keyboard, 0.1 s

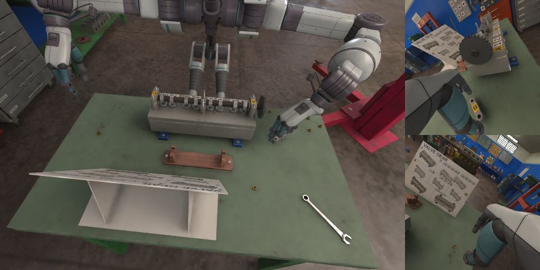R -407 431 543, 0 100 0, -9 1 -100, 33, tips 21 21 153, 22 95 154, 9 54 92. L 338 608 488, 0 100 1, 90 0 44, 53, tips 21 -8 153, 21 -108 155, 9 -55 93. Base. Camera 651, 2 79 61, 100 -3 0

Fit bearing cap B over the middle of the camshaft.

R> x1 L> f4
